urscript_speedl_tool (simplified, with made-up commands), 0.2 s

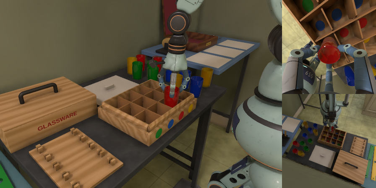R 129 364 737, 0 100 -1, 17 1 99, 51, tips 0 -33 147, 30 17 146, -27 16 146. Base. Camera 482, 1 46 89, 100 -3 0

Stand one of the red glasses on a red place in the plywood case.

speedl(in_tool([0.000, 0.001, 0.071, 0.00, 0.00, 0.00]), a=5)
rq_move(191)
set_thumb([0.000, 0.000, 0.000])
set_index([0.000, 0.000, 0.000])
set_middle([0.000, 0.000, 0.000])
set_base([0.000, 0.000, 0.00])
